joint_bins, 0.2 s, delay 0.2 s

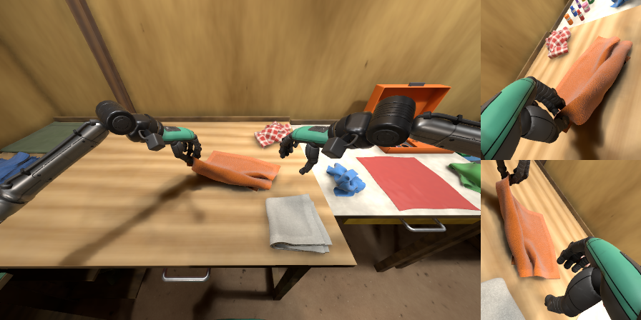R joints 106 71 -93 126 74 -49 28, 495 -146 965, 13 9 -99, 81 57 16, 54, tips 15 12 124, 21 81 125, 4 81 125, -12 81 122, -28 84 109. L joints 56 52 -39 112 69 -69 2, 539 154 932, 7 -6 -100, -74 66 -10, 1, tips 17 -44 122, 22 -59 125, 5 -60 125, -13 -54 122, -27 -56 109. Torso joints 206. Base. Head 0 32. Camera 165 0 1262, 75 0 -66, 0 -100 0

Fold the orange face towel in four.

126 116 129 118 133 130 118 145 128 128 128 128 128 128 128 128 128 128 128 128 128 128 128 117 142 137 134 142 135 118 0 128 128 128 128 128 128 128 128 128 128 128 128 128 128 128 128 128 128 128 128 128
